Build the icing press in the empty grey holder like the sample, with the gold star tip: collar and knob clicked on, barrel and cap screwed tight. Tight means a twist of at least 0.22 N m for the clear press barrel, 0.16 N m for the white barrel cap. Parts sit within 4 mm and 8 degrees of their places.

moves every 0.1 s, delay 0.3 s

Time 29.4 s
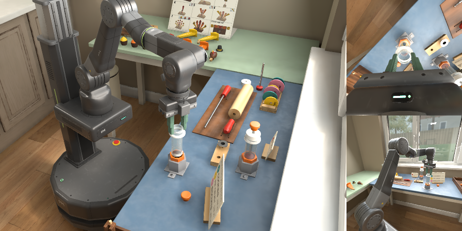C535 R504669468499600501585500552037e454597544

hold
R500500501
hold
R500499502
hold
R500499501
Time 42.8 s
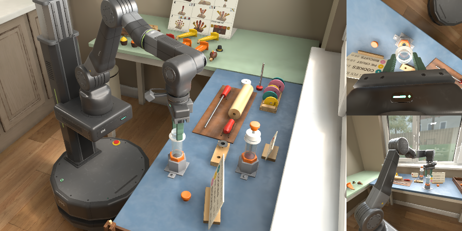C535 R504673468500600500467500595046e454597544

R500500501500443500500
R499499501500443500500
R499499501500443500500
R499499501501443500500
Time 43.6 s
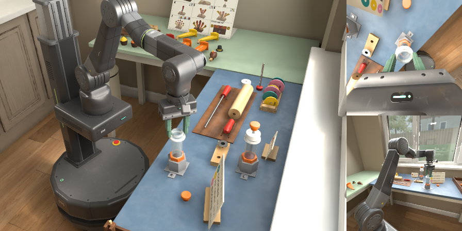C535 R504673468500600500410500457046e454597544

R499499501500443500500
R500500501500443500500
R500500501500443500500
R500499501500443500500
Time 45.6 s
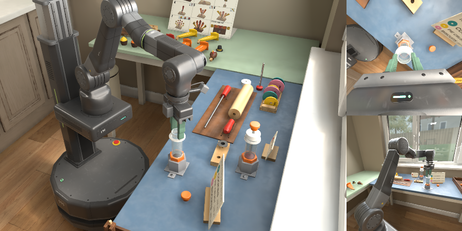C535 R504673468500600500536500407037e454597544

R499503501500558500500
R500503501500558500500
R500503501500558500500
R499503501500558500500
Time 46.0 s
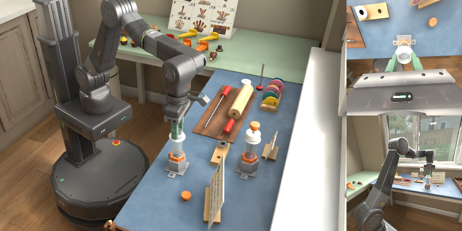C535 R504673468500600500455500411037e454597544

R499503501500558500500
R500503501500558500500
R500503501500558500500
R500503501500558500500
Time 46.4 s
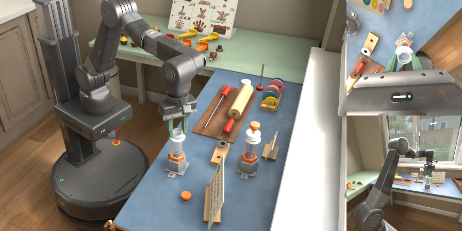C535 R504673468500600500403500474037e454597544

R500502501500558500500
R500502501500558500500
R500502501500558500500
R500501501500558500500
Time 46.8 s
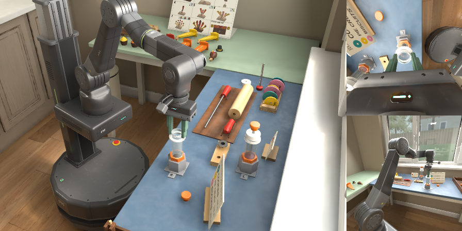C535 R504673468500600500416500554037e454597544

R500501501500558500510
R500501501500557500509
R500501501500552500500
R500500501500533500500
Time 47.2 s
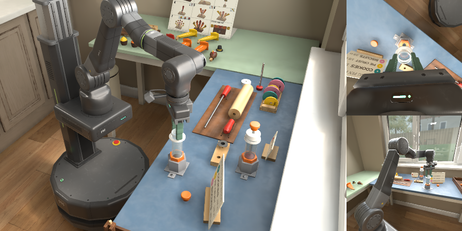C535 R504673468500600500484500599037e454597544

hold
R499499501500502500500
hold
hold
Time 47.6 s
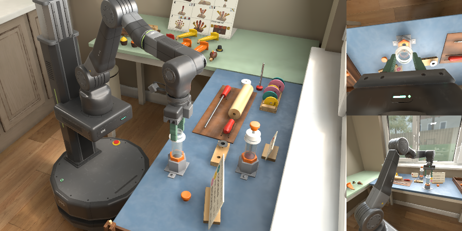C535 R504674468500600500543500591046e454597544

hold
R499498501500492500500
R499498501500482500500
R500498501500466500500
R500499501500452500500
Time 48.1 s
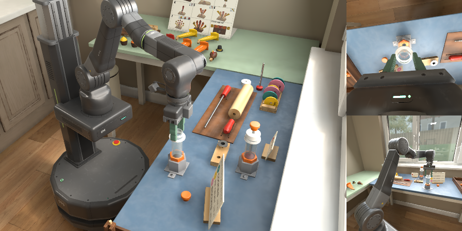C535 R504674468500600500542500591046e454597544

R500500501500445500500
R499500501500443500500
R499499501500443500500
R499499500500443500500
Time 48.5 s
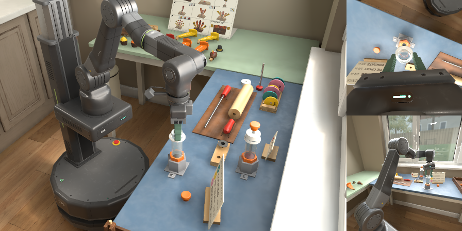C535 R504673468500600500488500599046e454597544

R500499500500443500500
R500499501500443500500
R499499501500443500500
R499499501500443500500
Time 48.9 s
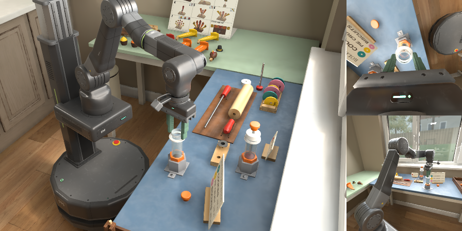C535 R504674468500600500418500557046e454597544

R499500501500443500500
R500500501500443500500
R500499501500443500500
R500499501500443500500
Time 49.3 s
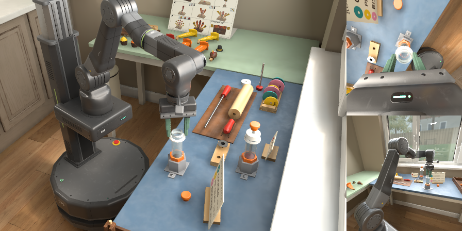C535 R504673468500600500403500477046e454597544

R499499501500443500500
R499499501500443501500
R499499501500443501500
R500499501500443500500
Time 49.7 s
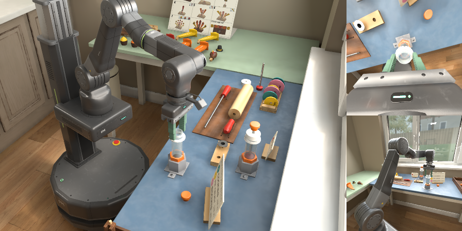C535 R504674468500600500452500413046e454597544

R499499500500443500500
R499499500500443500500
R500500501500443500500
R500500501500443500486
